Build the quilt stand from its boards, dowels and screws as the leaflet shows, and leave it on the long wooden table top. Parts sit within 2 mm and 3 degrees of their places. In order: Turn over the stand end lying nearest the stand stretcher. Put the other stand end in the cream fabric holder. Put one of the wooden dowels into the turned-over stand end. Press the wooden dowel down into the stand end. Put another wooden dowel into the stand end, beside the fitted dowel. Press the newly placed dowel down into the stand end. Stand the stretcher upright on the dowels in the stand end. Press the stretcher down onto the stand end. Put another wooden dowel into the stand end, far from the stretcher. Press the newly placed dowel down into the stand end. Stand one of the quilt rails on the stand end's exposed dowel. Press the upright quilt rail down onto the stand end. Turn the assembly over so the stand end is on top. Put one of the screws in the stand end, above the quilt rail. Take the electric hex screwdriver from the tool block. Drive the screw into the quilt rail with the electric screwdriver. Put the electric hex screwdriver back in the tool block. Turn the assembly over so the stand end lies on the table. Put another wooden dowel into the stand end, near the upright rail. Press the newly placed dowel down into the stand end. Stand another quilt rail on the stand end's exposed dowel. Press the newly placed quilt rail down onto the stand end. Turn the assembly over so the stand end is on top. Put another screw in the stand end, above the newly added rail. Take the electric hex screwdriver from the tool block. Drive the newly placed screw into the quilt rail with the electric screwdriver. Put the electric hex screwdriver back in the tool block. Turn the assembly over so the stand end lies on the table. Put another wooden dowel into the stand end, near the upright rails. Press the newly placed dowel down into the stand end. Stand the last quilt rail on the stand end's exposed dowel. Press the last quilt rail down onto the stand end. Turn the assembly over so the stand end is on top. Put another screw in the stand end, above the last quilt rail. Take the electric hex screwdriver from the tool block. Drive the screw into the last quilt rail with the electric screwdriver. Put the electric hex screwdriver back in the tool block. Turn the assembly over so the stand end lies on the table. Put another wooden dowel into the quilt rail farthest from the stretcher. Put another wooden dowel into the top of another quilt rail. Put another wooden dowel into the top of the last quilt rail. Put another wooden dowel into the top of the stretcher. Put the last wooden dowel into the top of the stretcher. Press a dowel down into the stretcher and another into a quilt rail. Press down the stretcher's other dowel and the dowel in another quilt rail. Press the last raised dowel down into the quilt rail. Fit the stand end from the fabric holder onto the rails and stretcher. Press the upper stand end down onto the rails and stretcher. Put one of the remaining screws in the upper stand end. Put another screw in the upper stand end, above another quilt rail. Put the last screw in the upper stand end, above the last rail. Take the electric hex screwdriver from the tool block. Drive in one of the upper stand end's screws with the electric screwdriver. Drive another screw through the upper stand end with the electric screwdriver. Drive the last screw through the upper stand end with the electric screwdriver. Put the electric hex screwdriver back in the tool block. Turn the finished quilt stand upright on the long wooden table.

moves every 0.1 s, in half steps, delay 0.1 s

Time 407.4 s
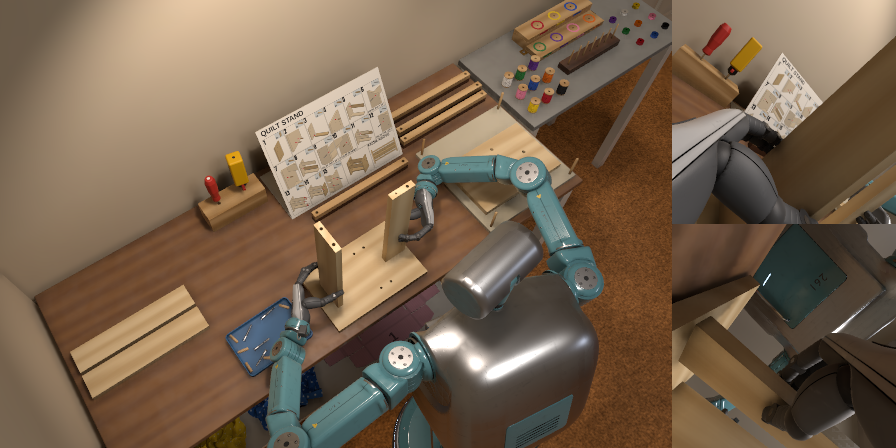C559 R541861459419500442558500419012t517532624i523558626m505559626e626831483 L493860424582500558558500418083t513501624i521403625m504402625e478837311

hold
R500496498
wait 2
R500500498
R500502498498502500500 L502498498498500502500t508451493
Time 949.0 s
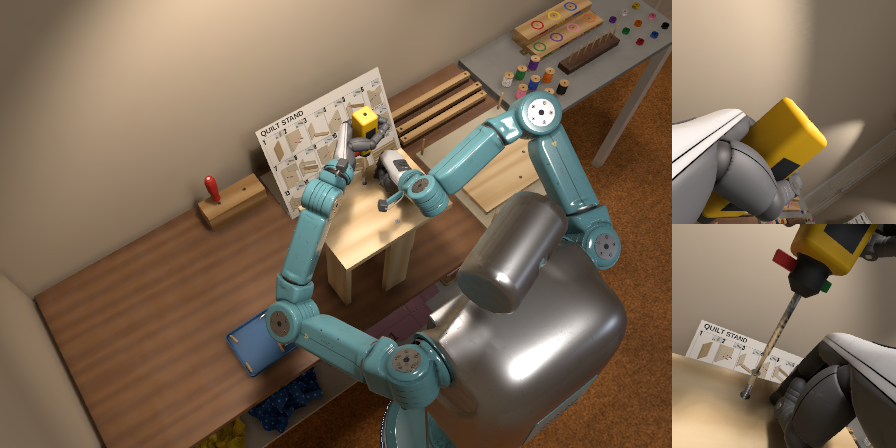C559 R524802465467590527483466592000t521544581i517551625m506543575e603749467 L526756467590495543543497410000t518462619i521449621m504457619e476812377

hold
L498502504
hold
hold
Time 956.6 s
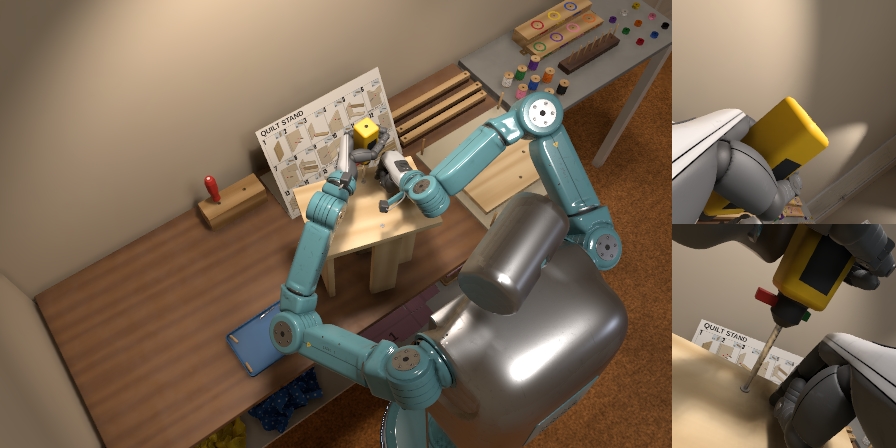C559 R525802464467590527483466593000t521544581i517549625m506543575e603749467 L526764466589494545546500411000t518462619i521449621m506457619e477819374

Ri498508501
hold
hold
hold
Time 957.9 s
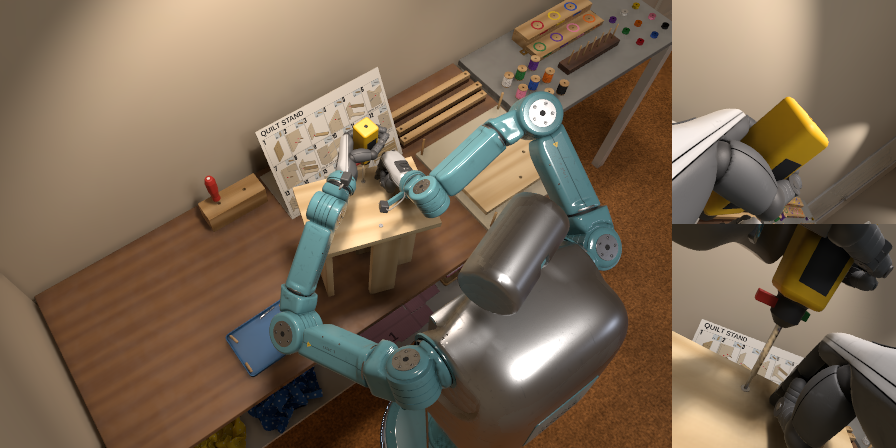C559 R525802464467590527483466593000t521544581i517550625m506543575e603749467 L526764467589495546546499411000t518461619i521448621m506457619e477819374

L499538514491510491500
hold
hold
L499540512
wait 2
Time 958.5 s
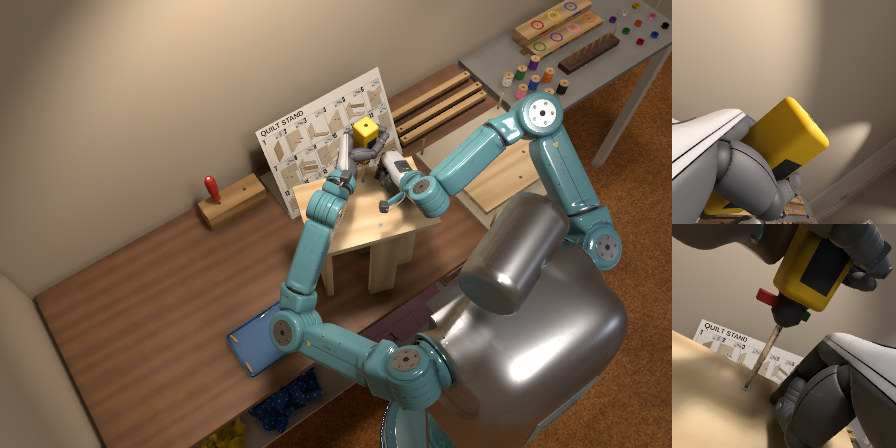C559 R525802464467590527483466592000t521544581i517551625m506543575e603749467 L526764467589495546546498411000t518461619i522448621m506457619e477818374

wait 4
L497530512493498491500
L495520514493486491500
Ri499507501 L493512513495480492500
L489504511497480492500
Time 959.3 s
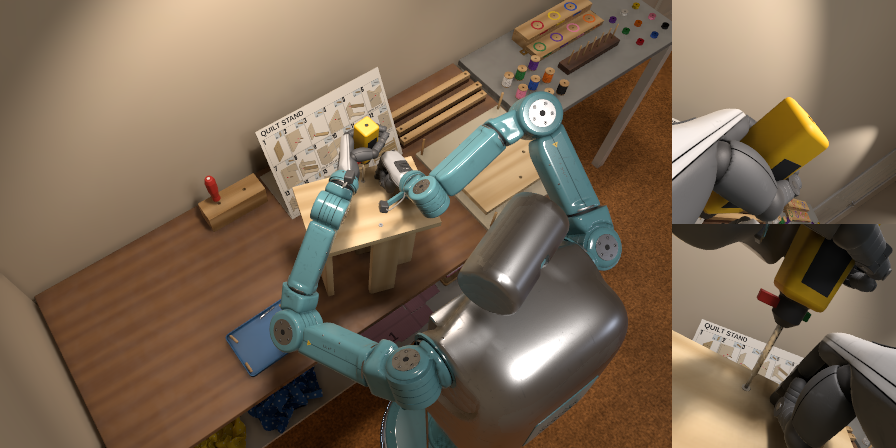C559 R525802464467590527483466592000t521544581i517551625m506543575e603749467 L526764468585495553553497415000t517461619i521449621m506457619e478819376

L491500507497486492500
L494496503
L496486502
L496478502
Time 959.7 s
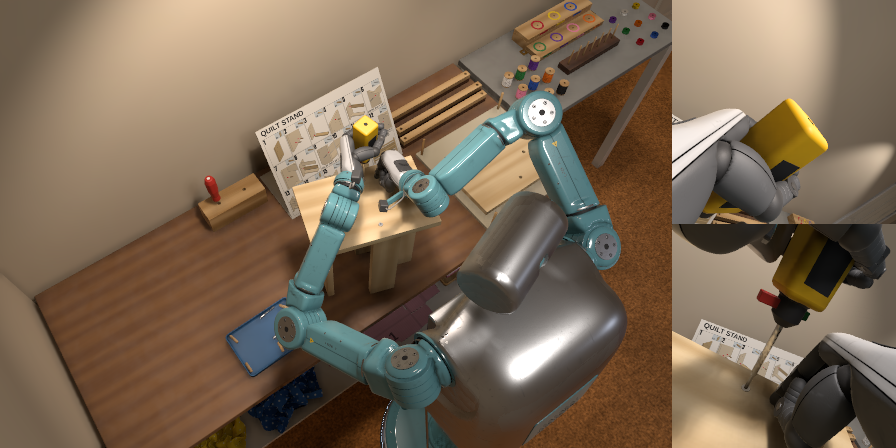C559 R525802465467590527483466593000t521544581i517550625m506543575e604749467 L524763469580493560560495420000t516461619i521449621m506457619e480820377

L498486504
hold
L497502506
Ri499503500
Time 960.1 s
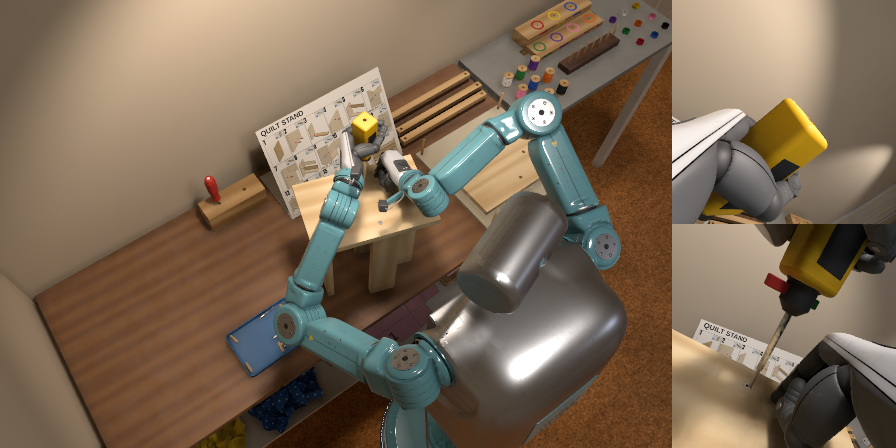C559 R524802465467590528483466592000t521544581i516554626m506543575e603749467 L524760469580493560560494420000t517462619i521449621m506457619e479818378

hold
R500530504i499502500
R502528502
R502526498i499502500
R502520498498500498500i499503500
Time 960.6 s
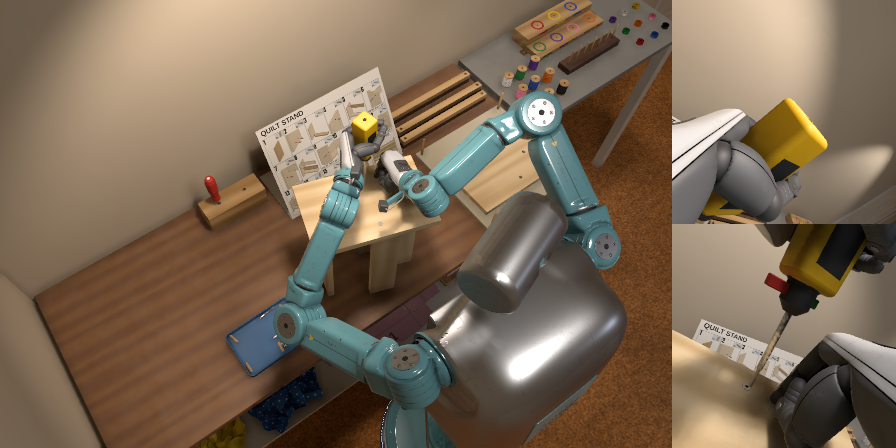C559 R525802464467590527483466592000t521544581i517551625m506543575e604749467 L524760469580493560560494420000t517462619i521449621m506457619e479818378

R502514498
R500506498500500498500
R500498498
R500492500
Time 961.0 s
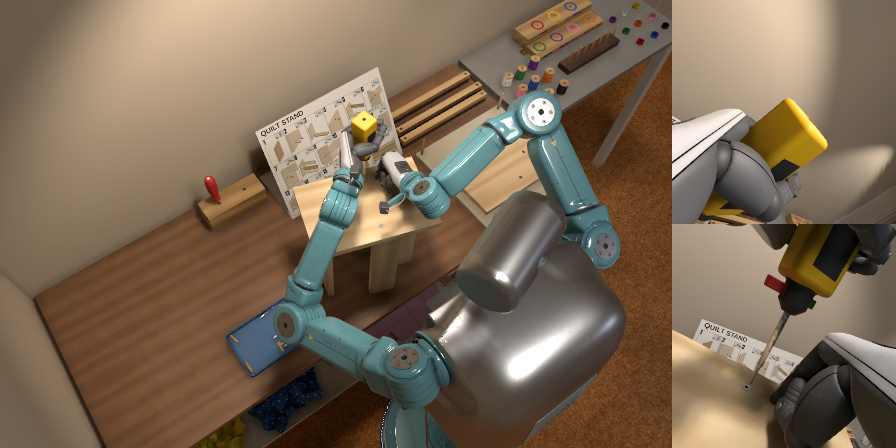C559 R525802463467590528483465592000t521544581i517551625m506543575e603748466 L524761470580493560560493420000t517462619i521449621m506457619e479818378

R500486500i499502500
R500484500i500499500
R500486500i500498499
hold
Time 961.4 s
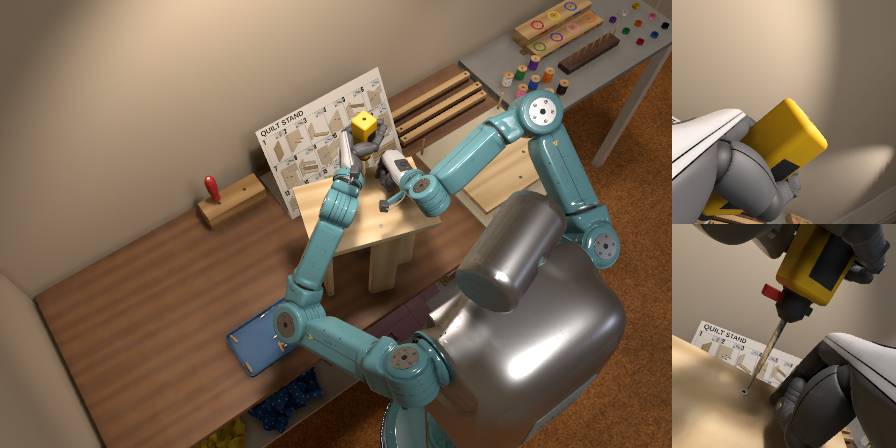C559 R525799463468590528483466592000t521544581i517549625m506543575e604747466 L524761470580493560560494420000t517462619i521449621m506457619e479818378

Ri500499500
Ri500498500
Lt504481492
Ri500499500
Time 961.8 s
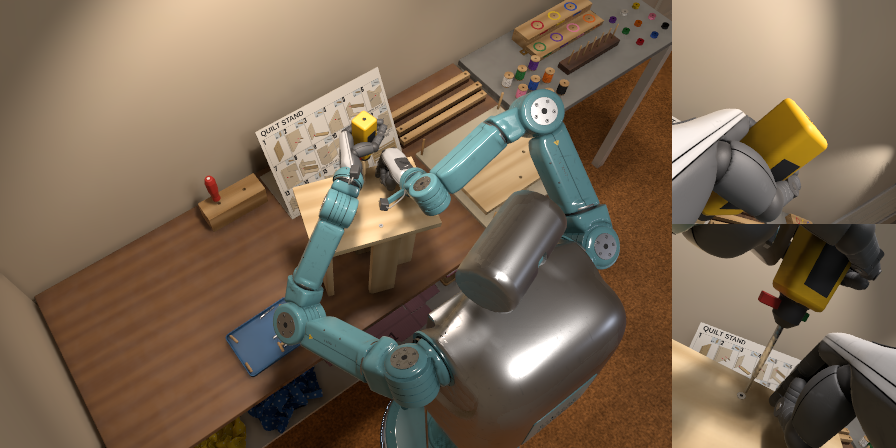C559 R525798463468590528483466592000t521544581i517546624m506543575e604747466 L524761470580493560560493420000t517462619i521449621m506457619e479818378

hold
R502492500i500502501 L500492500
R502474500 L498478500498502498500
R509456507498496502500 L489466489
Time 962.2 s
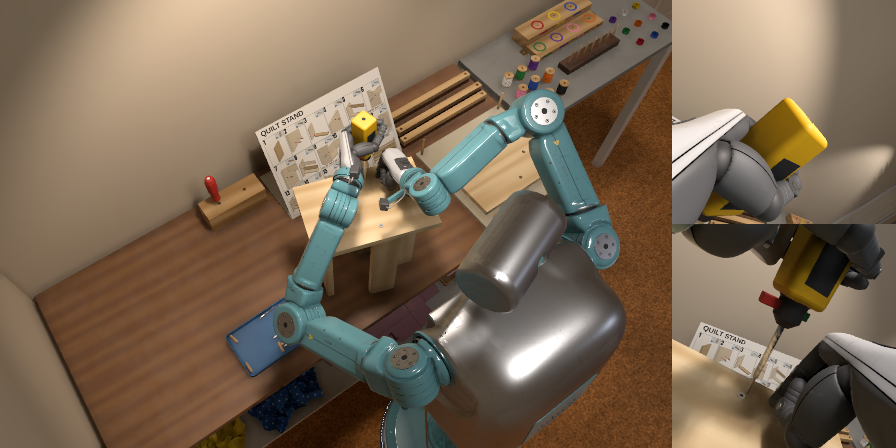C559 R525797463468590528483466592000t521544581i517548625m506543575e605746465 L524760470580493560559493420000t517462619i521449621m505457619e479817379

R523444516498490502500 L476464474500500502500
R544438528496482502500 L457470458
R559436539494474501500 L442476447
R568438546492470501500 L433482442498500500500
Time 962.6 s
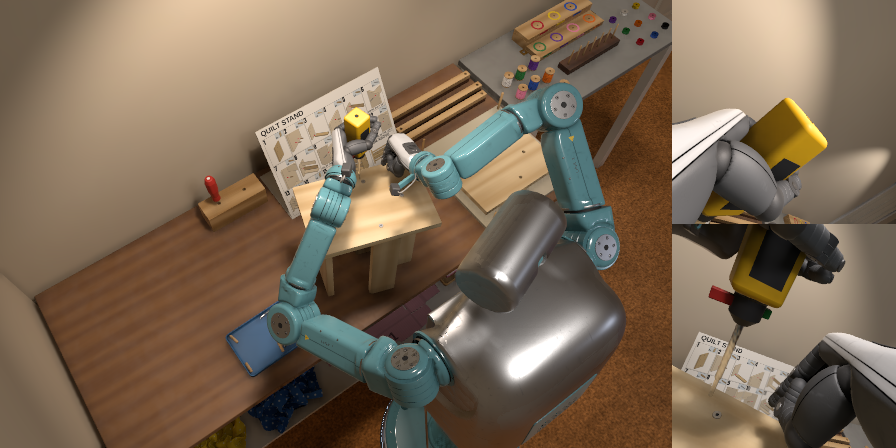C559 R531785467464591522475468591000t521544581i518547624m506543575e622744470 L517753463580492560559493420000t517462619i521449621m505457619e474813373

R572438548492470501500 L431484440e464490431
R572436548492470501500 L431482438498502500500
R570436546492470501500 L429482436
R570438548492470501500e595534498 L429484438498502498500
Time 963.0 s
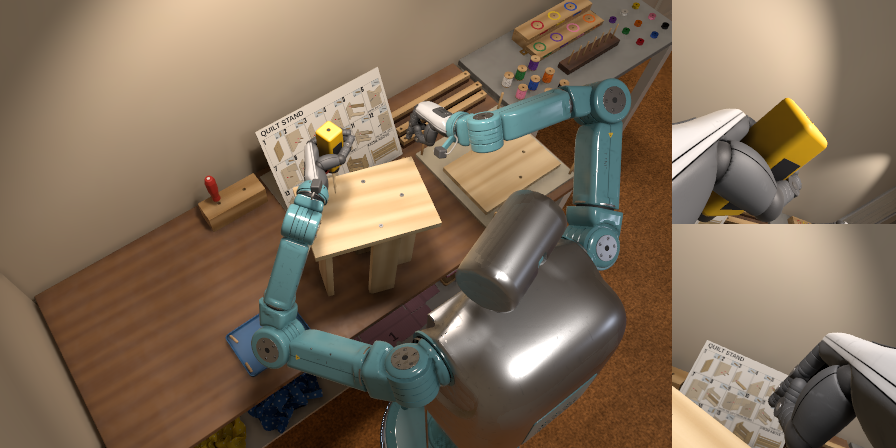C559 R546772477460591509456472585000t521544581i518547624m506543575e648751474 L503749450580492559559492419000t517462619i521449621m505457619e467811359

R570438550492470501500e581530493 L429484440498502498500
R570438548492470501500 L429484440
R570436546494468501500 L431484438500502500500
R568438548494468501500 L431484438498502498500
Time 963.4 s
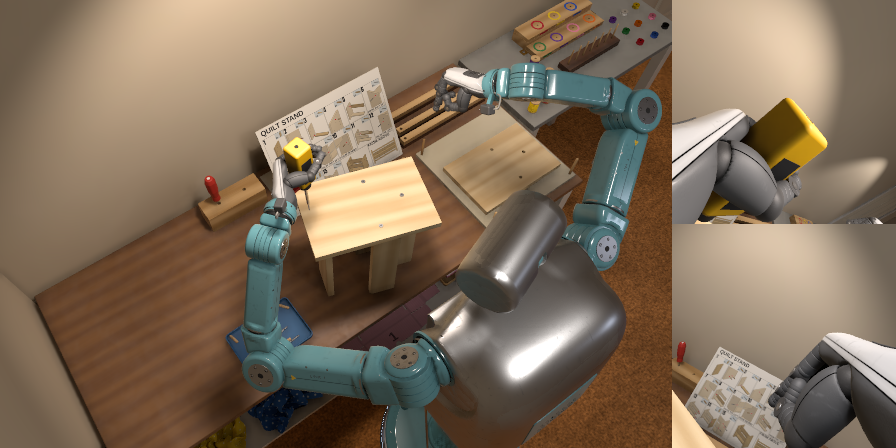C559 R562757488458590492436477574000t521544581i518547624m506543575e662757473 L486746436581491558558491419000t517462619i521449621m505457619e465810348

R568438550492470501500 L429484440498502498500
R564444546492472501500 L435484444498502500500
R555452537494476501500 L446486451
R542464528498482500500 L461490463
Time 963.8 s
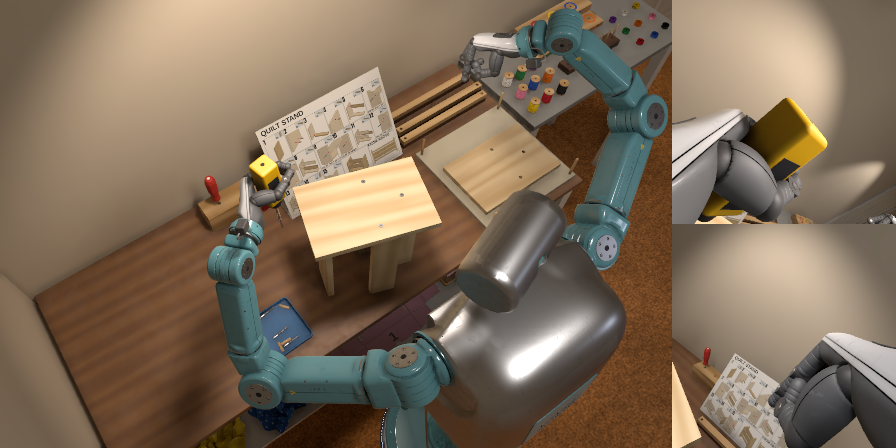C559 R574746496459589480424479562000t521544581i518547624m506543575e662758473 L474743425581491557557490418000t517462619i521449621m505457619e464808341

R527476518498488500500 L472492476500502500500
R515486509498492500500 L483496487
hold
hold
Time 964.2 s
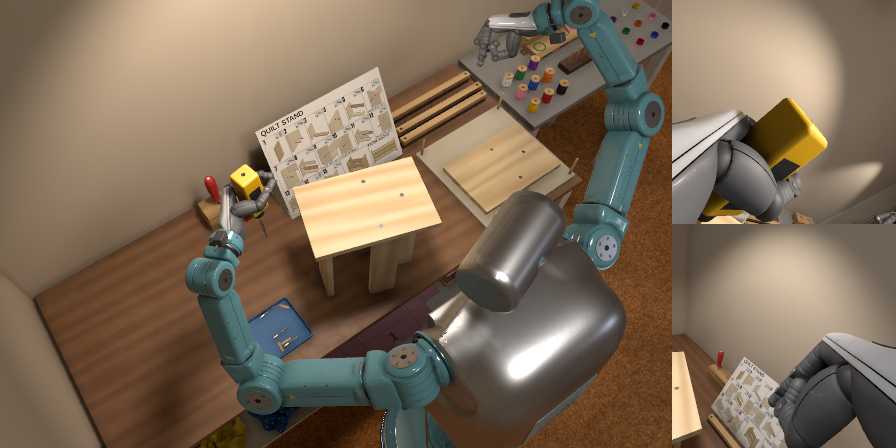C559 R580741499461589475419480556000t521544581i518547624m506543575e661757473 L469742420582490557556490418000t517462619i521449621m505457619e463807340

hold
hold
hold
L502496498
hold
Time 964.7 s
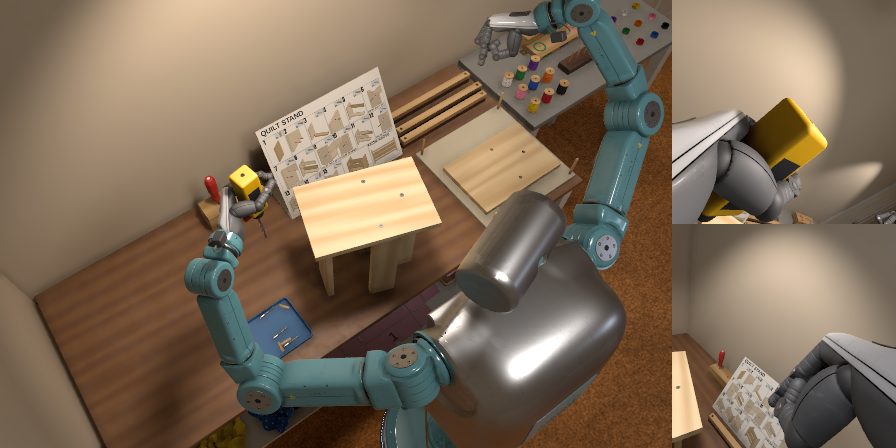C559 R580741499461589475419480556000t521544581i518547624m506543575e661757473 L469742420582490557556490418000t517462619i521449621m505457619e463807340

hold
hold
B500501498
B498506490
B496515477
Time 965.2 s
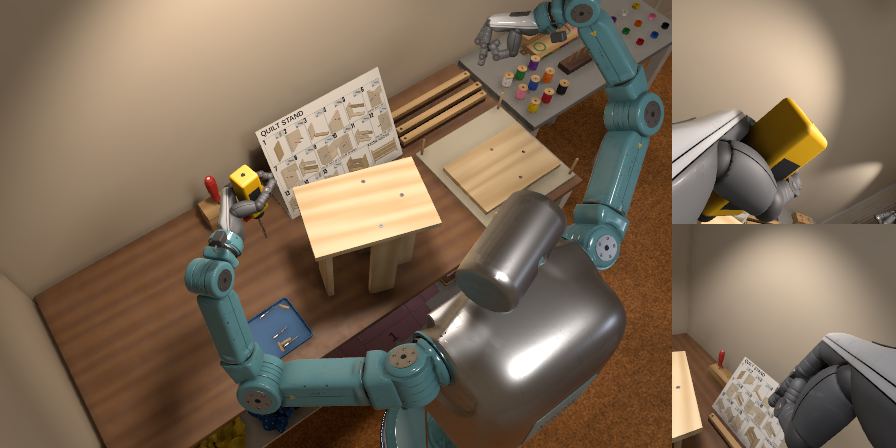C559 R581741499461589476420480557000t521544581i518547624m506543575e661757471 L469742421582490556555490417000t517462619i521449621m505457619e462807341

L500498496 B494524462
B493532450
B492539440
B491543433
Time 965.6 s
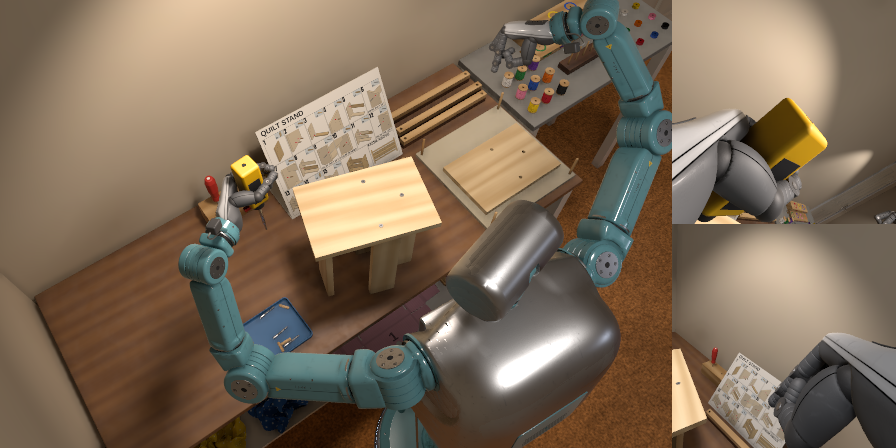C559 R589741491458589481427480566000t521544581i518547624m506543575e667757451 L469741427588490546545490411000t517462619i521449621m505457619e451807350

B491546428
B491546428
B491545430
B492541436
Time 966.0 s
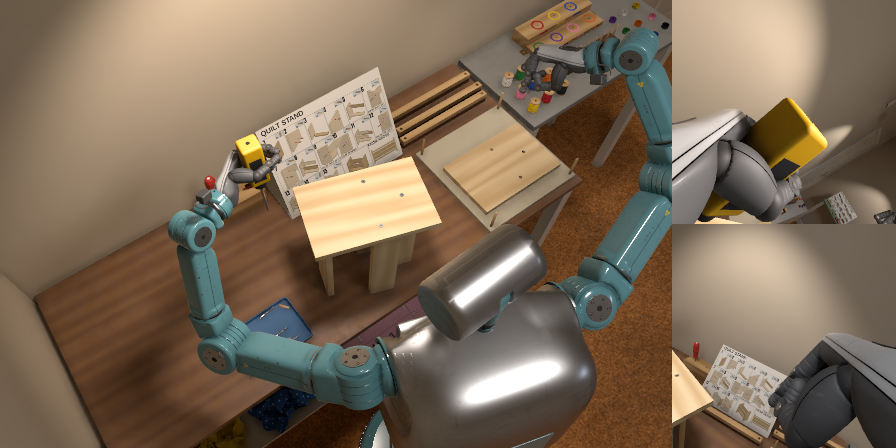C559 R602741474455589490443480580000t521544581i518547624m506543575e670757419 L471741437596490525524490404000t517462619i521449621m505457619e437807367

B493535444
B494528455
L502500502498498502500 B496520468
L502500500 B498511482
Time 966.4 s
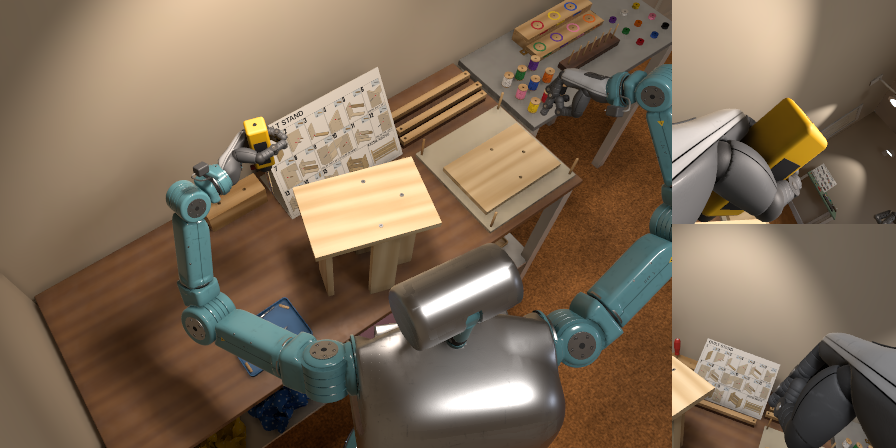C559 R609741460454589498457480588000t521544581i518547624m506543575e668757398 L474742446599490509508489401000t517462619i521449621m505457619e430807379

hold
hold
hold
hold
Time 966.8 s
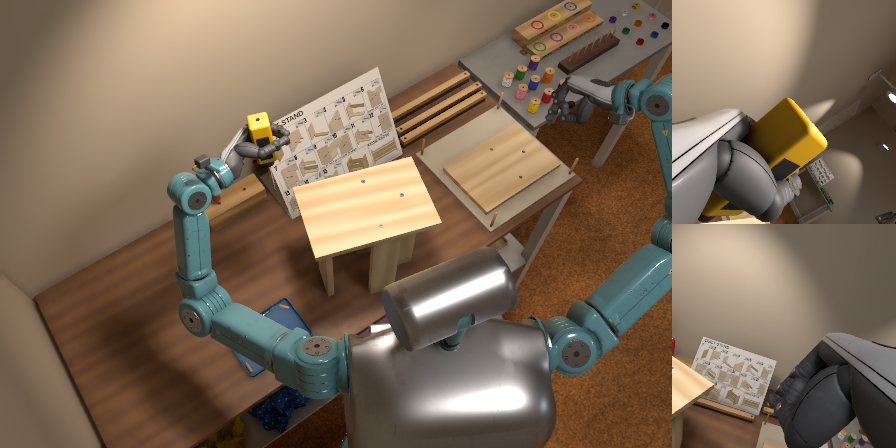C559 R610741459454589498458480589000t521544581i518547624m506543575e667757397 L475742447599491509508489401000t517462619i521449621m505457619e430807380

hold
R500500500
hold
hold
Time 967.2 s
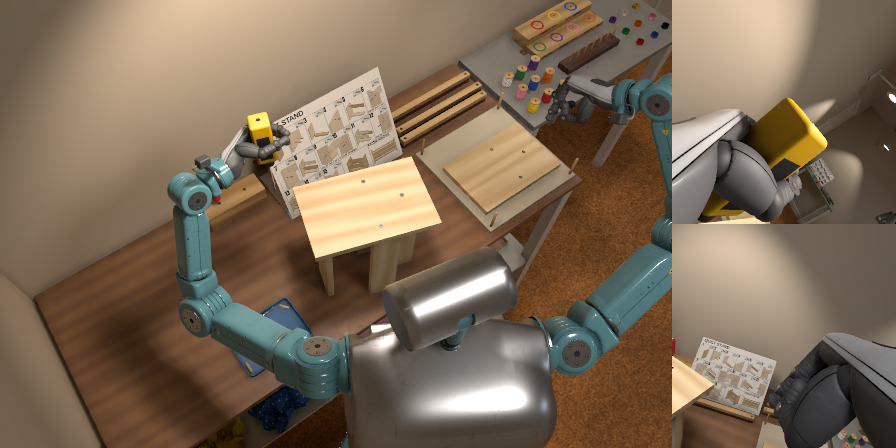C559 R610741459454589498458480589000t521544581i518547624m506543575e667757396 L475742447599491509508489401000t517462619i521449621m505457619e430807380

hold
hold
R500508500e497514510 L500506500e500506502
R500522502e496536522 L500520502e500520504
R500538504e496556528 L502538504e498536504
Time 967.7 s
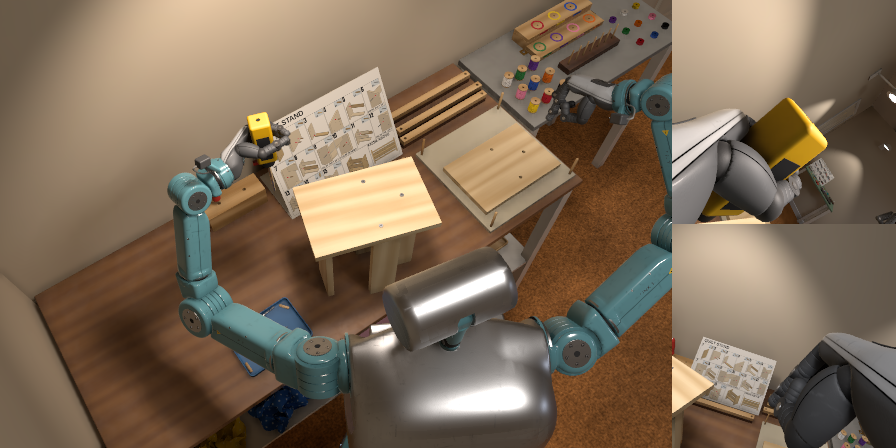C559 R610743459454589498458480589000t521544581i518547624m506543575e667760398 L475744447599491509508489401000t517462619i521449621m505457619e430809380

R500548504e498566528 L502548504e496546502
R500556502498500500500e500568526 L500554502e496552500
R500546500e498558520 L500546500e496546502
R500540500e498550518 L500540500e496540506
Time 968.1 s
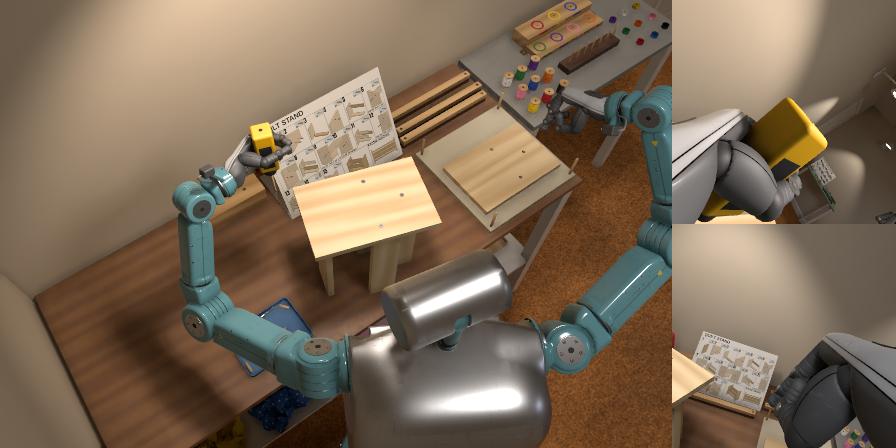C559 R610753460454589498458481589000t521544581i518547624m506543575e667774403 L475753447599491509508489401000t517462619i521449621m505457619e429819380

R500538500e496550518 L500536500498500502500e494538505
R500544500e498554518 L500540500e494542503
R500542500e498552518 L500540500e494542503
R502538500e496548518 L500538498e494542503
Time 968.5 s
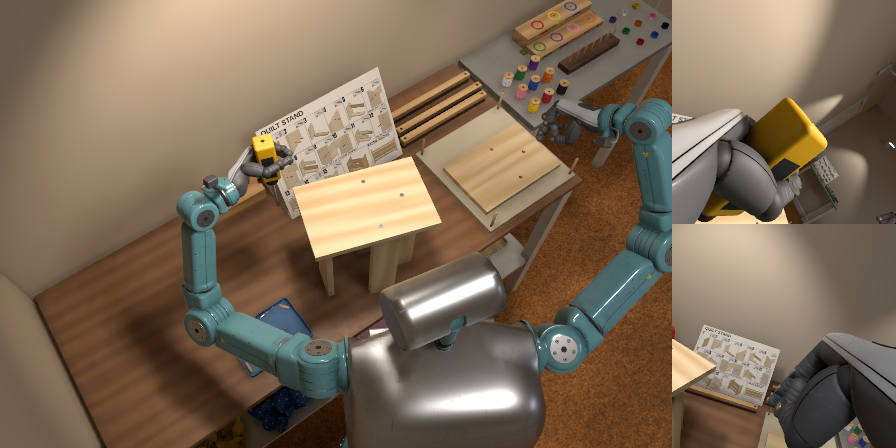C559 R610762460454589498458481589000t521544581i518547624m506543575e667785407 L475762448599491509508488401000t517462619i521449621m505457619e428828381

R500536498e496550520 L500536498e494542503
R500538496e496550520 L500536498e494540503
R500532496e494548522 L502532496502502500500t502481492i499518492e492536503
R500522496502500500500e490538523 L503520494e492528505
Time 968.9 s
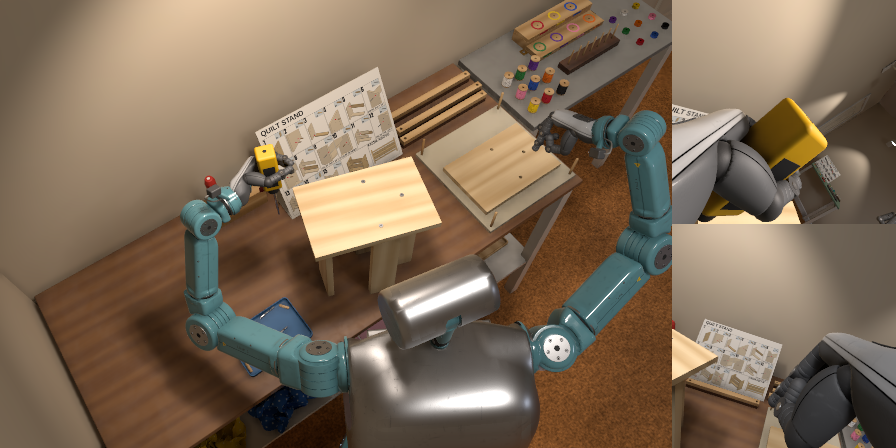C559 R610770460454589498458481589000t521544581i518547624m506543575e666795411 L475770447599491509508488401000t517462619i521449621m505457619e426836382

R500508496e490522517 L500506496
R500500496
Li500519491
hold
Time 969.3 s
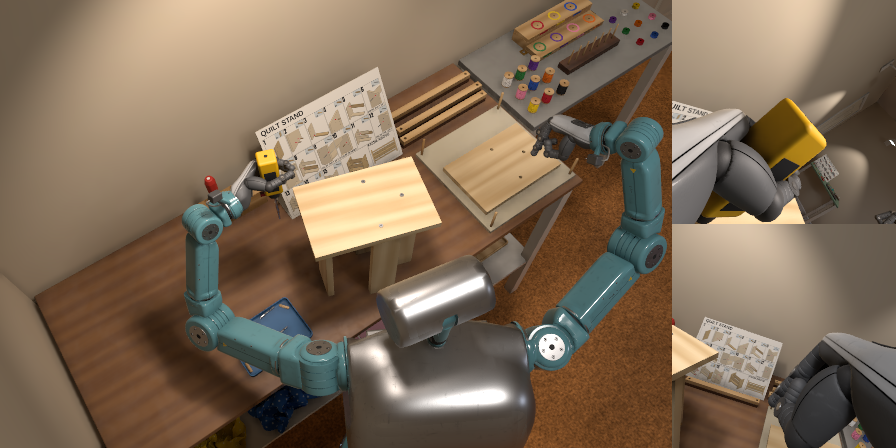C559 R610771459454589499458480589000t521544581i518547624m506543575e665798413 L475771446599491508507489401000t517462619i520448622m505457619e426838383

hold
hold
L500500498e488490479
Le474472454
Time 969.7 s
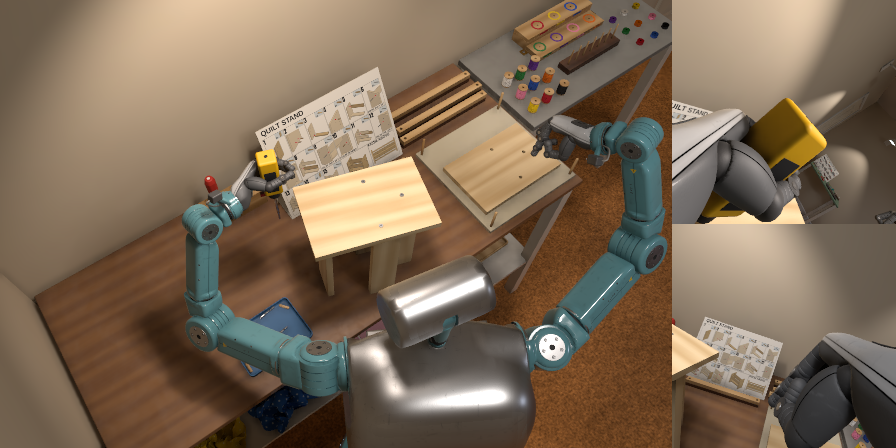C559 R610771459454589499458480589000t521544581i518547624m506543575e665798413 L475772447599490508507489401000t517462619i520449621m505457619e425837381

Le467458441
Le471454441
Le477452446
Le482452452
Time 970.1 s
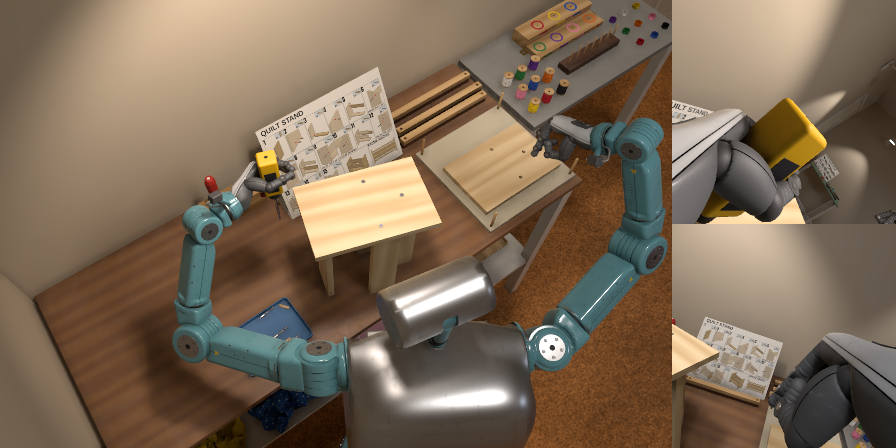C559 R610771459454589499458480589000t521544581i518547624m506543575e665798413 L475772447599491508507489401000t517462619i520449621m505457619e419828370

Le486456457
Le491460465
L498500500e493466467
Le496472478
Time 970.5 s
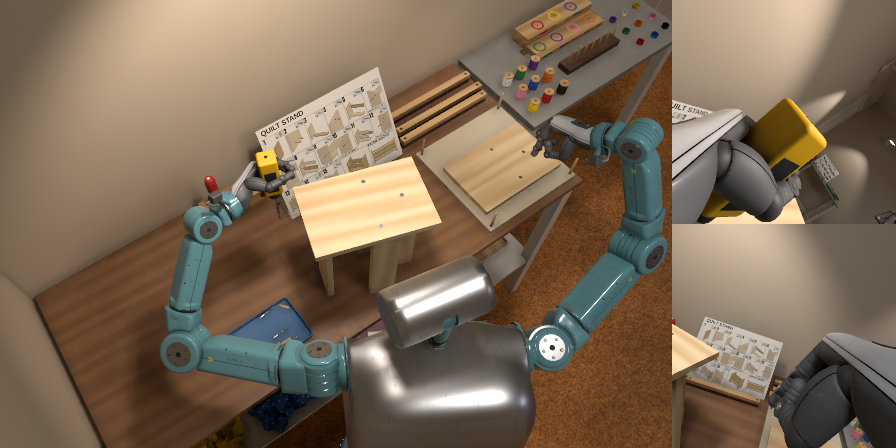C559 R610771459454589499458480589000t521544581i518547624m506543575e665798413 L475771447599491508507489401000t517462619i520449621m505457619e417819362

Le496478482
hold
L500500500500498502500
L500500500
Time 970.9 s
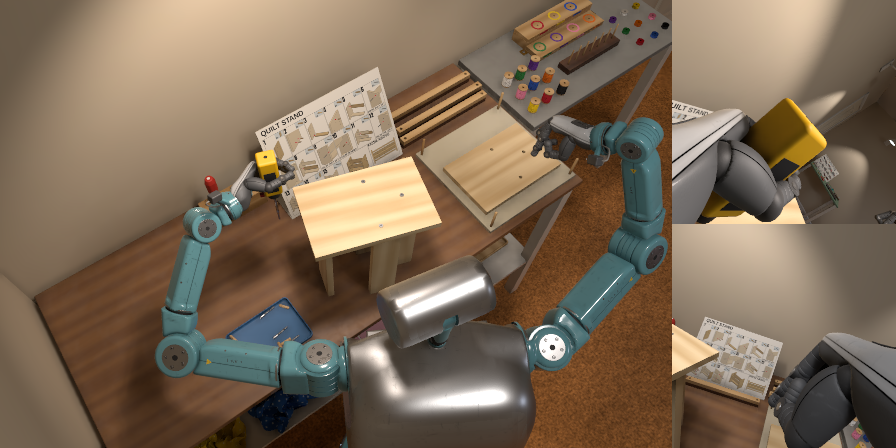C559 R610771459454589499458480589000t521544581i518547624m506543575e665798413 L475772447599491508507489401000t517462619i520449621m505457619e416816360

hold
hold
hold
L491510511500490502500
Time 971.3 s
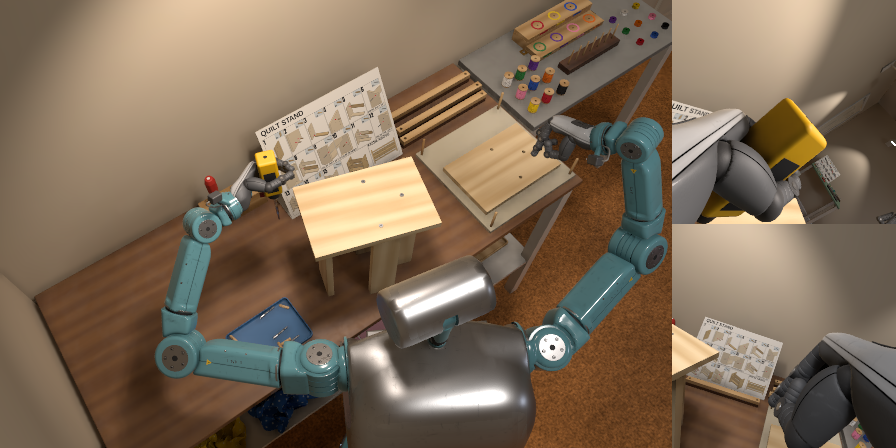C559 R610771459454589499458480589000t521544581i518547624m506543575e665798413 L475772447599491510509489401000t517462619i520449621m505457619e416816359

L480524524500478502500
L467538539500464502500
L458546549500454504500
L460546549500454504500
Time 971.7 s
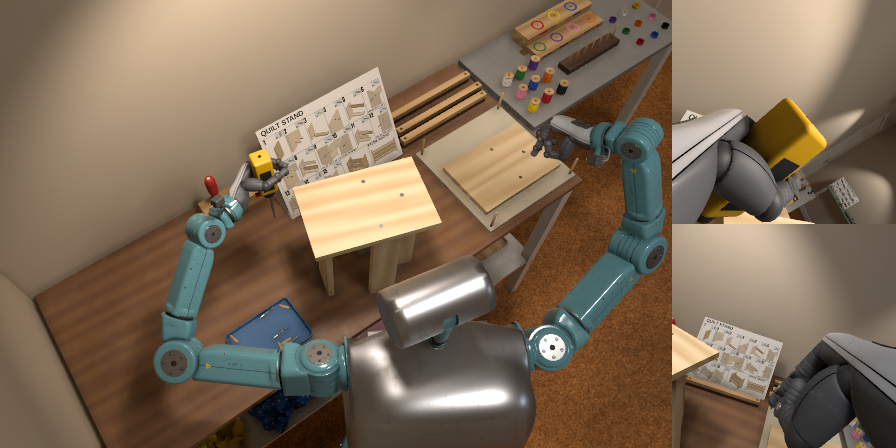C559 R610771459454589499458480589000t521544581i518547624m506543575e665798413 L468779455594492532531489406000t517462619i520449621m505457619e416816354

L464540545502460504500
L468538541502462504500
L469536539500464504500
L471536538500464504500
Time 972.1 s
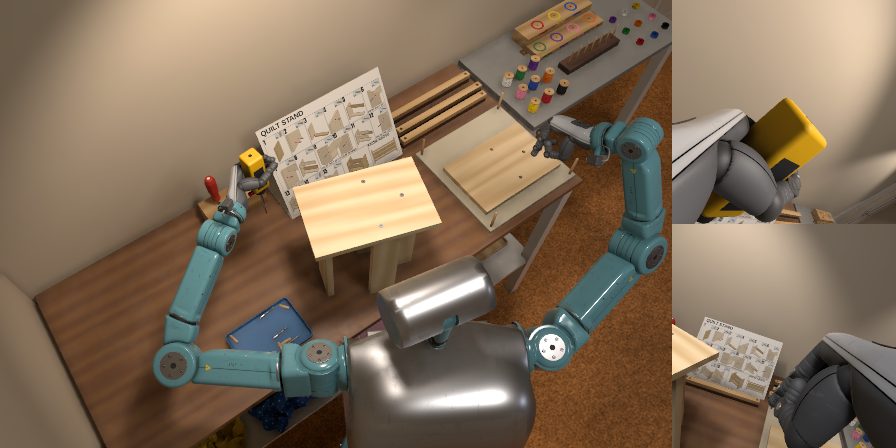C559 R610771459454589499458480589000t521544581i518547624m506543575e665798413 L461787465582494556556490418000t517462619i520449621m505457619e416816353

L471534540500464504500
L468538545500460504500
L461548557500450504500
L454554566502442504500
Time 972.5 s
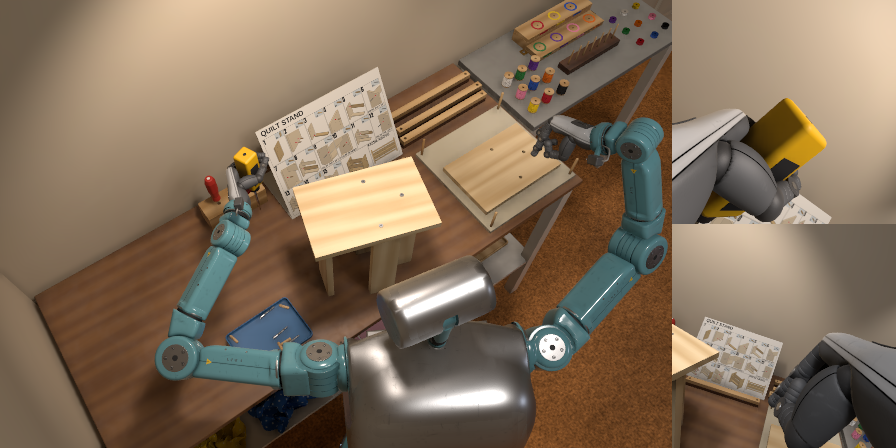C559 R610771459454589499458480589000t521544581i518547624m506543575e665798413 L453797476563496578577492437000t517462619i520449621m505457619e417820360

L450556572502438504500
L452556572502438504500e539586604
L454558572501438506500e561604612
L452562574502436504500e583608613
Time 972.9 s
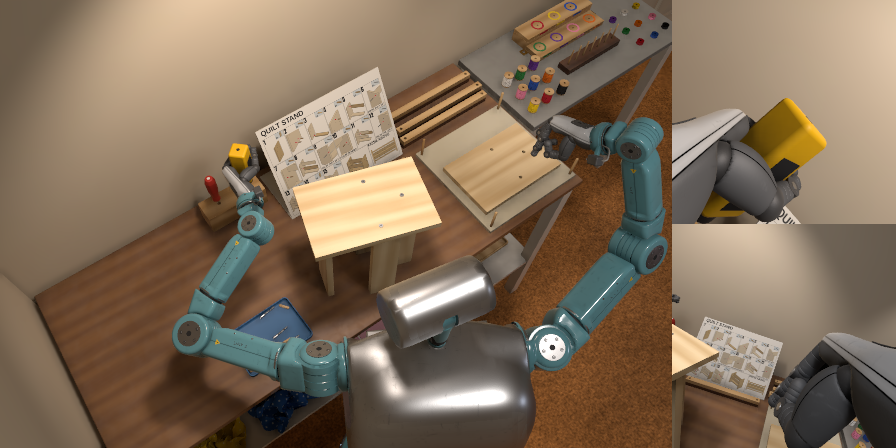C559 R610771459454589499458480589000t521544581i518547624m506543575e665798413 L442809491525496597597495475000t517462619i520449621m505457619e424836380

L451560576500436504500e603598613
L453562576500438504500e619578609
L453562574500438504500e618540602
L460558569500444504500
